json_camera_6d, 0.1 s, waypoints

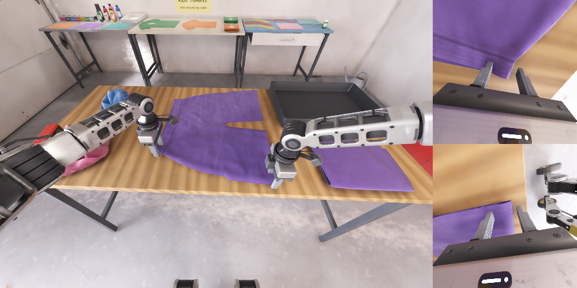R 198 118 561, 0 67 74, -3 74 -67, 50. L -233 17 652, 0 67 74, -3 74 -67, 52. Base. Head 0 48. Camera 520, 0 -67 -74
{"right": {"position": [0.198, 0.118, 0.561], "rotation": [0.999, 0.024, -0.022, -0.032, 0.744, -0.667], "gripper": 0.050}, "left": {"position": [-0.233, 0.017, 0.652], "rotation": [1.000, 0.022, -0.019, -0.029, 0.742, -0.669], "gripper": 0.052}, "base": [0.000, 0.000, 0.000], "head": [0.001, 0.839]}

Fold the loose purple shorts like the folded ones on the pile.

{"right": {"position": [0.197, 0.123, 0.567], "rotation": [0.999, 0.024, -0.022, -0.033, 0.745, -0.667], "gripper": 0.050}, "left": {"position": [-0.233, 0.022, 0.657], "rotation": [0.999, 0.026, -0.023, -0.035, 0.743, -0.668], "gripper": 0.052}, "base": [-0.001, 0.000, 0.000], "head": [0.001, 0.839]}
